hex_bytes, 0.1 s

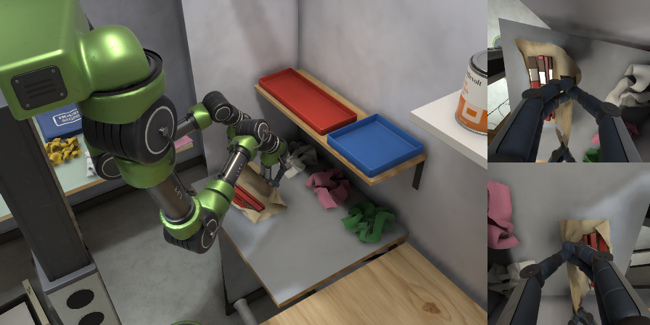R 31 988 1078, -1 100 0, -83 0 -55, 0, tips 0 -4 145, 12 0 146, -12 4 148. L -73 987 1215, 0 100 0, 82 0 58, 0, tips 0 8 145, 12 -2 146, -12 -4 147. Base. Camera 1997, -4 64 77, 100 7 0

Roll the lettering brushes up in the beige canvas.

7FC7C2828800800800FFF8008008008008008008008008007F483F829800800800FFF800800800800800800800800800800800800
